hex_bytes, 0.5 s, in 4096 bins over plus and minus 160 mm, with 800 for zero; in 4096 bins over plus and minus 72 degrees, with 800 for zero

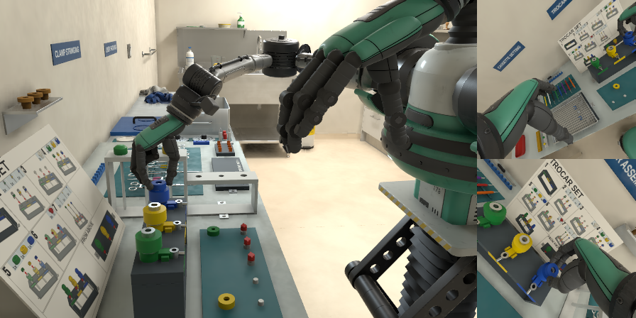R -163 305 751, -1 100 2, -92 -1 -38, 24, tips 14 20 125, 24 60 126, 5 58 126, -10 43 56, -22 42 51. L 111 104 391, 0 100 0, 99 0 11, 96, tips 15 12 123, 21 -106 124, 4 -106 125, -13 -107 122, -28 -104 102. Base. Camera 483, 1 32 95, 100 -2 0

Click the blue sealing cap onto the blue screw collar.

8008008008008008007C480878C7F98008D47F38008FC7F48047F282F7F97FF828800800800800800800000800800800800800800800800800800800800800800800800800800
